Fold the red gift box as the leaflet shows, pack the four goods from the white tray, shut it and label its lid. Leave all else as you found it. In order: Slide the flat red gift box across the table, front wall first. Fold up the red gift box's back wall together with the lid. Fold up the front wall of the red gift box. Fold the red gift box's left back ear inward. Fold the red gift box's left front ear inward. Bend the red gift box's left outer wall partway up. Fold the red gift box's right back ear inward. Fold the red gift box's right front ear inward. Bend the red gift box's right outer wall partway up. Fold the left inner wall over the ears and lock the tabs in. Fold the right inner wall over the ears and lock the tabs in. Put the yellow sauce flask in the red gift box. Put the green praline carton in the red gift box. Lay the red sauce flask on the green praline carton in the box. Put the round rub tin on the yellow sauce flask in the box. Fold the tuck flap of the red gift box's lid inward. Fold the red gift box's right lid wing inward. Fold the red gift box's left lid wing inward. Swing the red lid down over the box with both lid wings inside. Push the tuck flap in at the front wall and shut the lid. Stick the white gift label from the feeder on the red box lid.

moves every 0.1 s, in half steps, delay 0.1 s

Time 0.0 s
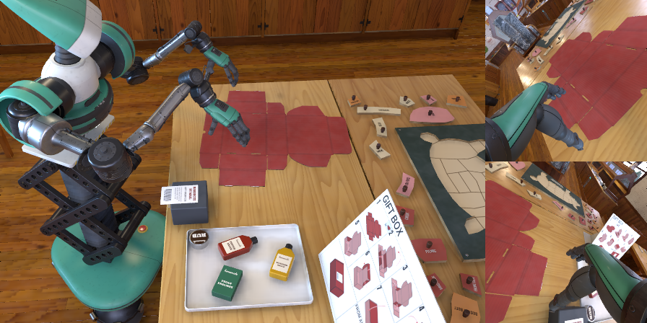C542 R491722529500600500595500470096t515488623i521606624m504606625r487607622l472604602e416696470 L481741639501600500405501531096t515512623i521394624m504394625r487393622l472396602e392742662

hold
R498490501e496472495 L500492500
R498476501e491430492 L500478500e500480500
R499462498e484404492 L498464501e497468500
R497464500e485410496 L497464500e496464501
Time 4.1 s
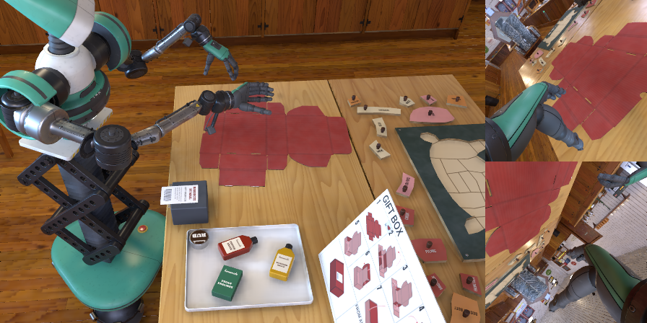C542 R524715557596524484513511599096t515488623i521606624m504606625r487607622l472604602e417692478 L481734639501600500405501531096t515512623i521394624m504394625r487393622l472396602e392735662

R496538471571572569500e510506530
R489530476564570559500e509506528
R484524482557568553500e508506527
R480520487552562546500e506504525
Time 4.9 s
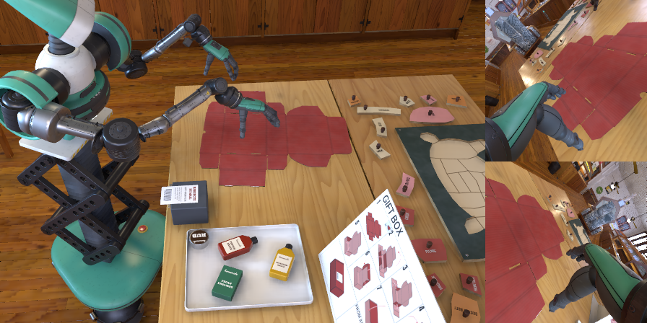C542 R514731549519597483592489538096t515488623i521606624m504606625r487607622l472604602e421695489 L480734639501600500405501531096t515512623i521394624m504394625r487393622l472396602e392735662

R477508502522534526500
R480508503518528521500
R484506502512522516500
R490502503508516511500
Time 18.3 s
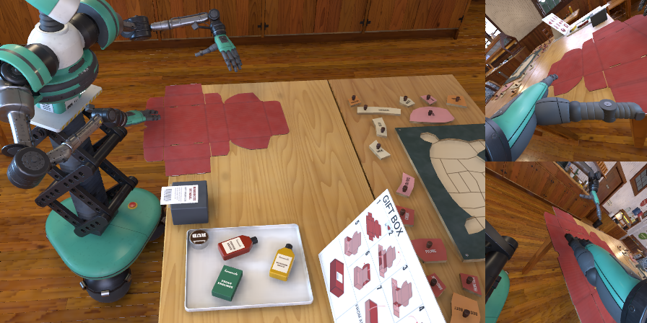C542 R402771588512598518553479582030t557603575i526643598m504653602r483640603l460623585e350716483 L482759690500597476452521585096t612510564i527357597m504347602r482355597l463381590e392720706

R481572494505500496500 L506584488474500495500t505498484l499496496
R490554497503500498500t501500500 L508586487474502495500t505496488l499497496
R497540500 L509580486475502494500t504495490l499497496
R503534500 L506550488485500496500t503496489l499499499
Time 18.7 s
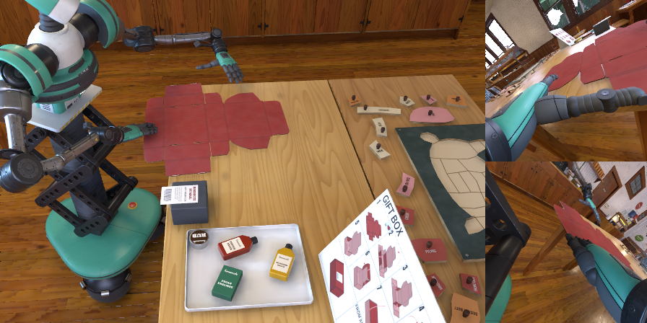C542 R399782588513597521553475581030t557603575i526643597m504653602r483643600l460623585e345720483 L483775687503591459454537581096t618505549i527357597m504347602r482355597l462377586e397726699

R503532500t499501500r500502497 L503518490t503496485
R502522499 L503500470t502496488l499500500
R500508500t500500499r499502496 L505496444l500499499
Rt499500500r499502496 L509496428l500499498
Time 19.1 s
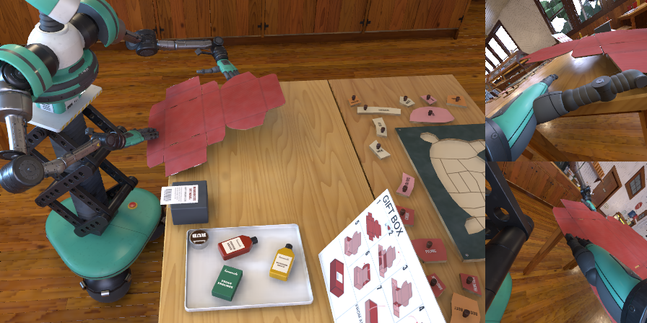C542 R400787588514597521553475581029t556604574i526643597m504653601r483644599l460623585e345722485 L484779680504590456454541579096t622499532i527357597m504347602r482355597l461376584e398730695

Rr499502496 L509498426
Rr500501496 L509498426l500499498
R500496500 L509498431499500498500l499497496
R498476501i501502497 L508498457e494508495
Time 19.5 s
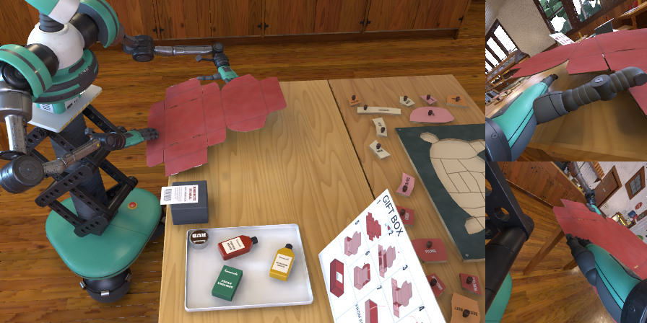C542 R400787588514597521553475581030t556604574i526644597m504653601r483646596l460623585e345722485 L486778666504590456454541579096t622499531i527357597m504347602r482355597l462377586e396733692

R500458503r499502496 L502498483l499498497e497500502
R506450511500506500500m500500501r500501501 Ll500501500
R517454522500514500500i500502498r500501501 Li501499500l501500500
R535468546500528500500r500499503e519550543 Ll500498498
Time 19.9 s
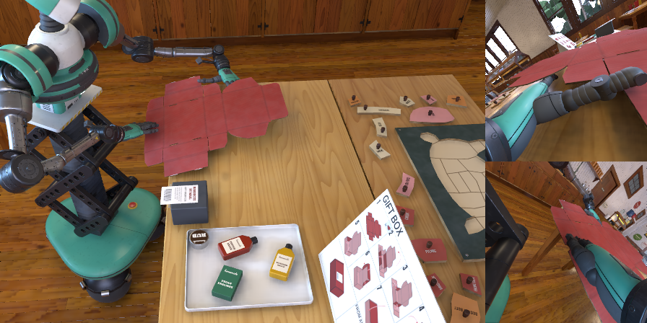C542 R401778590514597520557476579030t556604574i527644597m504654602r482647594l460623585e346722485 L487778662504590456454541579096t622499531i527356597m504347602r482355597l461377585e396734692

R555478567499540498500i500502497r500498503e532578576 L500500500
R569484579500548497500i500501499r500498503e537590603 Li500501501l499499499
R574484582500550497500i500499501e538584619 Li500498497l500501502
R578484584500550497500i500498502e542572633 Li500496494
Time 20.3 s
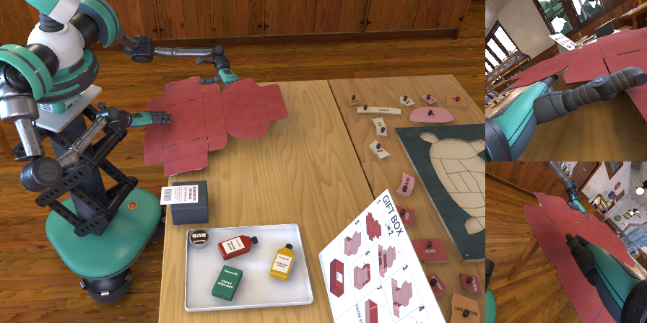C542 R412775603519597516576475561031t555604574i527646595m504653602r482646597l460623585e351735498 L487778662504589456454541579096t622499531i527357597m504347602r482355597l461375582e396734692

R577488583500548497500i500499501e542554636 Li499496494l500500501
R559510566500532497500r500500499e529532603 Ll500501500
R541532545500514497500e514514562 Li499502502l500500499
R516544525500504497500i500499501r500500499e501508532 Li499506507l499498497
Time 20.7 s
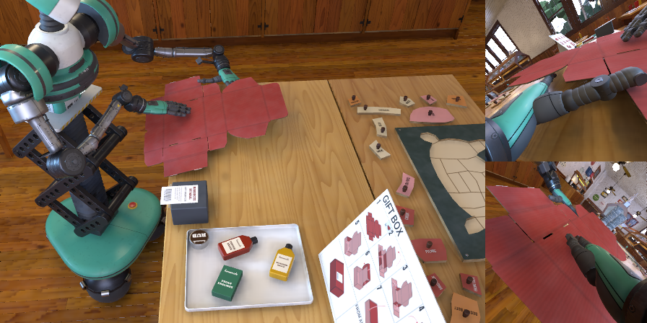C542 R427775617523597510589475537030t555604574i527644596m504654602r482645598l460623585e359746523 L487778662504589456454541579096t622499531i526353591m504347602r482355597l462377586e396734692

R500542517m500501499 Li500508510
R492542513m501498502r500500501 Li501505507l499497496
R491542514m503496504 Li503504505
R490532510 Li504498498
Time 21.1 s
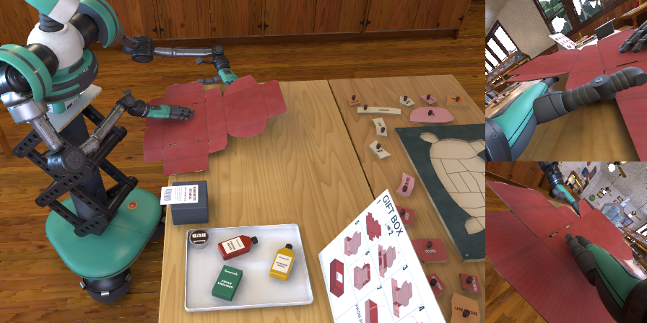C542 R428783621526596511589472535033t555604574i526646594m502658596r481648594l460623585e358748528 L487779662504589455454541579096t622499531i526362603m504347602r482355597l461375584e396734691

Rm504495505r502496504 Li504492491l500499499
R494516502m505496505r503495505 Li502493492
Ri502496505m505495506r503495506 Li500496494
Ri502495506m505494507r503496505 L499490498i498496494
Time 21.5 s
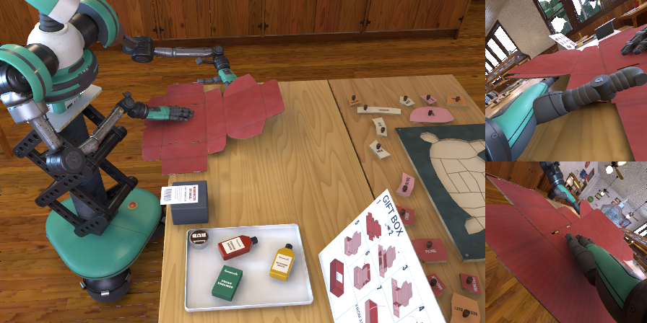C542 R428783621527596511589470535033t555604574i526646593m503658596r481648593l460623585e357748529 L487779662504589456454541579096t622499531i529358599m504347602r482355597l461375583e396734691

Rm504494508r503494507 L492460493496504505500i496496494
Ri502494507m504493509r503495506 L483426490494508512500i496495493
Ri501493508m504493509r503495506 L471410494497510510500
Rm504492509r503495506 L460412500505512504500i502498498
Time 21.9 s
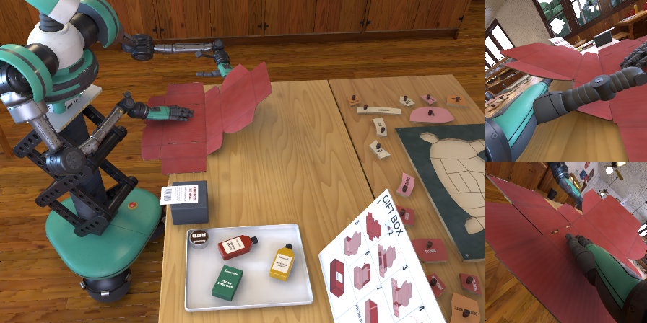C542 R427783622527595511589470535032t555604574i527645595m505656598r482647595l460623585e357748529 L484769661498588453455541579096t622499531i523354593m504347602r482355597l461375583e395733693

Rm503492510r502495506 L450418503513512498500i507503505
Ri500494507m503491510r502494507 L445424506519514496500i510505506
Ri500494507m502490511 L439430508525516494500i510506507
L434434509530518493500i506506506
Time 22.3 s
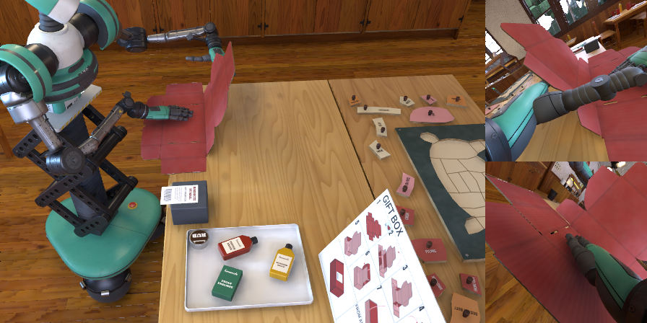C542 R427783622528595512589470535030t555604574i528644597m505655600r483645597l460623585e357748529 L473752662496593464463532587096t622499531i530358598m504347602r482355597l461375583e388728702

L430444507532518493500i500503503
Ri499495505 L429454505532518493500i494498498
Ri499496504r501496505 L427464502532518493500i489495494
L426472501532518496500i489495493
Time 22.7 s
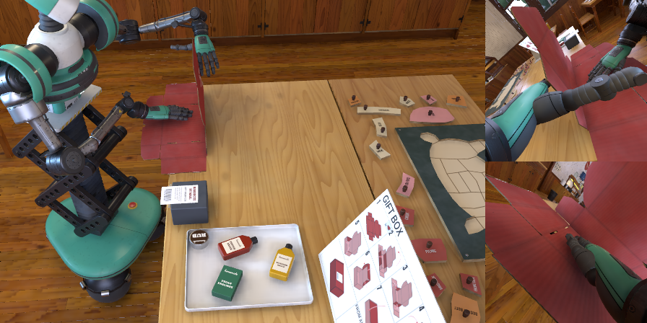C542 R427783622528595512588469535030t555604574i528643597m505654601r483645598l460623585e357748529 L458741664499599487476512596096t622499531i527360601m504347602r482355597l461375583e380723708

Ri499495504m501491509 L430486497530512500500i493496493
Rr501497504 L436500495528506504500i503494492
Rr500496504 L444512495524502505500i512495494
Ri498494506m501491509 L448520494521502504500i512499501
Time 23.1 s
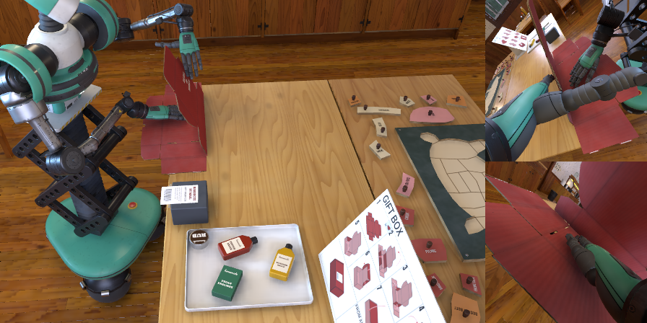C542 R427783622528595512588469535029t555604574i528642597m505654601r483645598l460623585e357748529 L444739664499600509482491598096t622499531i519354592m504347602r482355597l461375583e373721710

Ri498495505 L452530493516502505500i511504507
Ri498495505m500491509 L458532494512502503500i511506507
Ri498495505r500497502 L475522496i507511511
Rr500498502 L492508499i501508508
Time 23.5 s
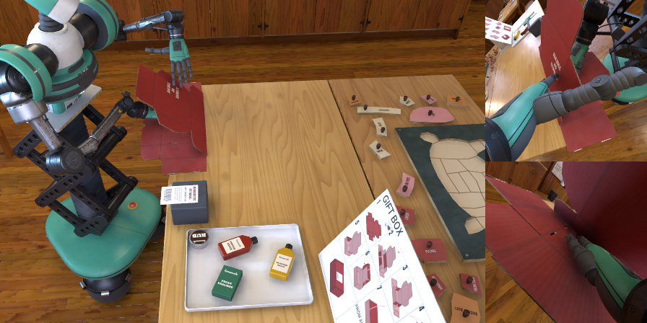C542 R427783622529595512588469536028t555604574i527641598m505653602r483643600l460623585e357748529 L434745663497598520483480596096t622499531i534356596m504347602r482355597l461375583e365722710

Ri499496505r500498501 L500502500501500502500i493505505
Rr501498501 L507500502500500500500i488502501
Ri499496505m501492508r501499500 L534488505492500499500i489497497
Ri499497503r500500499 L562476509483500498500i489493492
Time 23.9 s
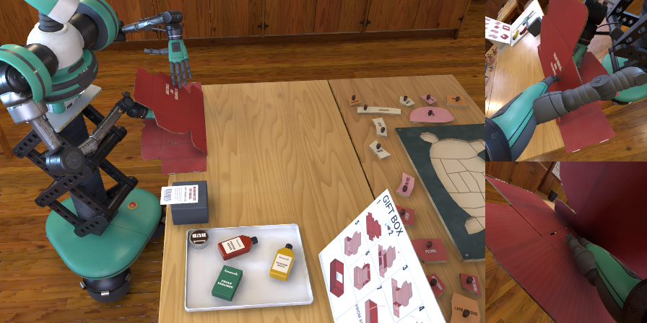C542 R427783622529595512588469536029t555604574i527642598m505653602r482643600l460623585e357748529 L434745663497598519483481597096t622499531i525362601m504347602r482355597l461375583e364723710

Ri499498503r500501497 L577468510478502497500i495493492
Rr500501496 L580472510478500497500i504494492
Ri499498503m500492508r500502495 L583490508476496495500i512496495e545486504
Ri499498502r500503494 L584510505474492492500i512499500e536494498
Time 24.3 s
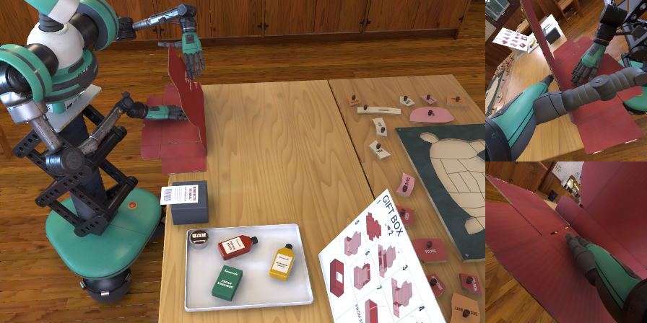C542 R427783622528595512588469536030t555604574i526644597m504654601r482645596l460623585e357748528 L452739664499600501482499598096t622499531i524352591m504347602r482355597l461375583e377720711

Ri499497503m500491510r500500498 L585524504472488493500i511505506l500500501
Rr500500501 L584530502472488493500i509508509
Rr500500501 L583540501478488494500i500507508l501501501
Ri500498502m501490510r500500502 L577548503485488494500i494502503l501501502
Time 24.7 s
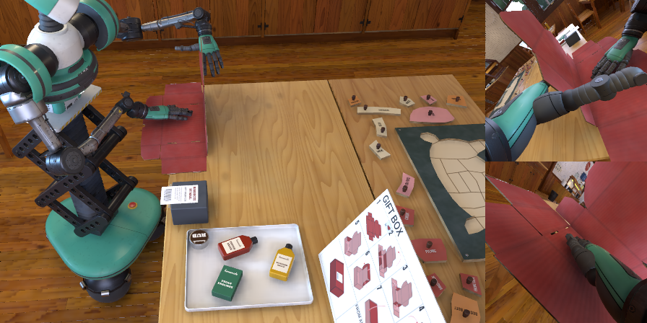C542 R427783622528595512588469536030t555604574i526643598m504654601r482647594l460623585e357748528 L470745664504598483474518595096t622499531i535359599m504347602r482355597l461376583e385721708

Rr500498504 L562548516489486496500i493498499
R500512493r500498503 L546540535492484496500i496497497
R494478482i500498501m501490510 L521528564498484497500i498499498l500500499
R490444467494498512500e517486472 L499514588502482499500
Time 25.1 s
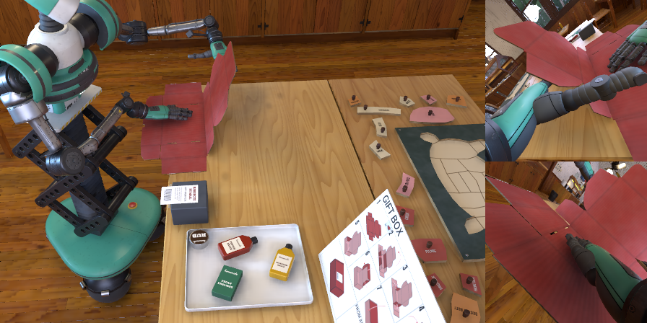C542 R427782622528595512588470536029t555604574i527642599m505653602r482645597l460623585e357748528 L480752669508597477466524591096t622499531i528357598m504347602r482355597l462376585e389722706

R497436442493492510500i500501498e521474447 L487508600504482502500l500500499
R505450424494486509500m499504496e515464426 L482504593506482501500l500500501
R511464412494484509500i501504496m499508492e508458414 L463500560504480502500
R512466409494482509500m499508492 L439496525503476500500
